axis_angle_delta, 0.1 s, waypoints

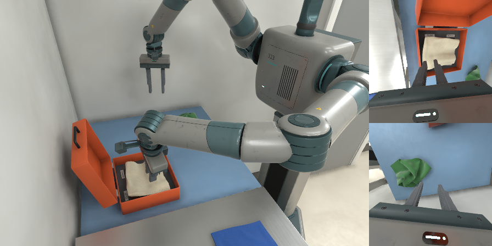R 482 -385 219, 0 0 -100, 86 -52 0, 48. L 696 27 145, -6 -31 -95, -5 -95 31, 22. Base. Camera 895 572 749, -42 -71 -57, -87 50 2

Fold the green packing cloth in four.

right position: 0.0 0.0 0.0
left position: -0.8 -0.5 0.2; rotation: 0.55 0.20 0.81 1.2; gripper: 2.5
base: 0.0 0.0 0.0
